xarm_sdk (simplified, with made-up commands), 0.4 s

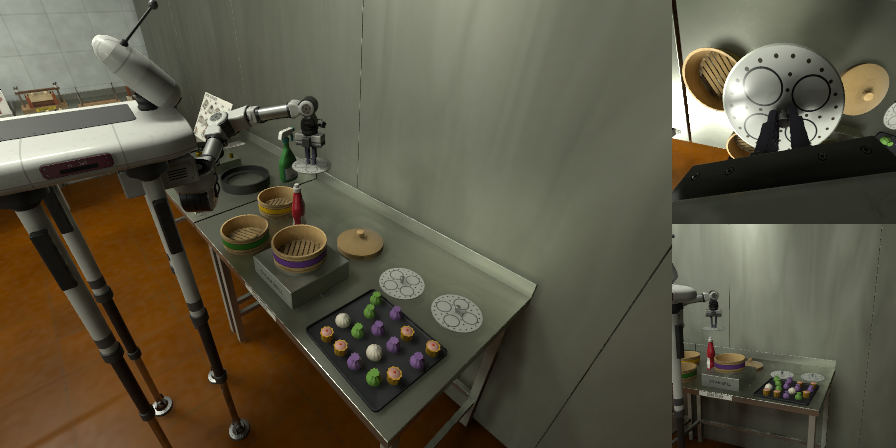R 713 56 298, 1 0 -100, 58 -81 0, 15. Base. Camera 62 -1104 872, 46 69 -56, 83 -56 -1
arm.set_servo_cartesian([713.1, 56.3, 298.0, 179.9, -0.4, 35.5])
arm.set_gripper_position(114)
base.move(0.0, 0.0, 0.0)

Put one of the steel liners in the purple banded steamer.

arm.set_servo_cartesian([648.8, -26.3, 311.7, 180.0, -0.2, 33.6])
arm.set_gripper_position(0)
base.move(-0.2, -0.2, 0.0)
